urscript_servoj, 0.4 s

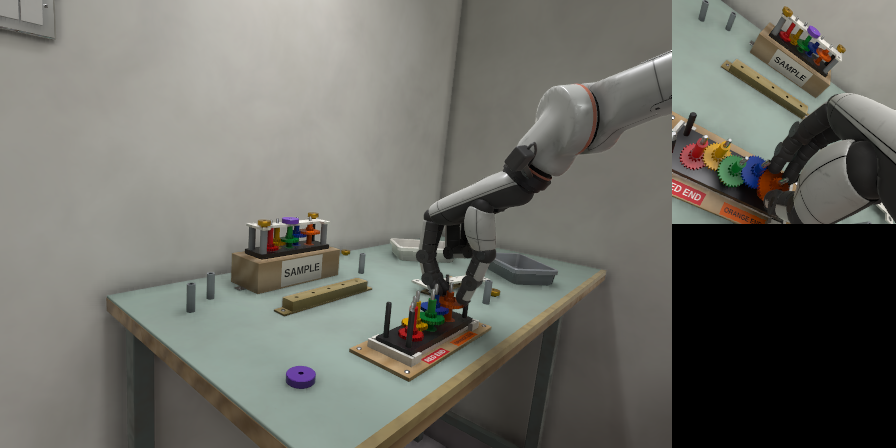R joints -23 -12 124 1 38 -27, 490 231 873, -1 0 -100, 84 54 0, 19, tips 21 45 177, 33 85 178, 8 86 178, -14 58 88, -31 57 80. Torso joints 302. Base. Camera -83 515 1065, 97 -16 -17, -15 -99 7
servoj([-0.3993, -0.2175, 2.1556, 0.0254, 0.6709, -0.4767])
rq_move(219)
set_thumb([0.021, 0.045, 0.177])
set_index([0.033, 0.085, 0.178])
set_middle([0.008, 0.086, 0.178])
set_ring([-0.014, 0.058, 0.088])
set_little([-0.031, 0.057, 0.080])
set_torso([0.302])
set_base([0.000, 0.000, 0.0000])

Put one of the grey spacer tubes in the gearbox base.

servoj([-0.3979, -0.2173, 2.1518, 0.0249, 0.6750, -0.4792])
rq_move(216)
set_thumb([0.022, 0.045, 0.177])
set_index([0.033, 0.087, 0.178])
set_middle([0.008, 0.088, 0.178])
set_ring([-0.014, 0.058, 0.093])
set_little([-0.031, 0.057, 0.082])
set_base([0.000, 0.000, -0.0001])
